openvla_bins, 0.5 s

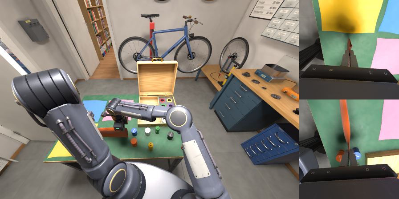R -175 193 661, 0 70 71, 1 -71 70, 3. L -382 192 662, 0 70 71, 2 -71 70, 3. Base. Head 20 45. Camera 1602, 0 -71 -71

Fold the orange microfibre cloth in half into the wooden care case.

127 120 119 128 128 128 12 127 120 120 128 127 129 12 128 128 128 128 128
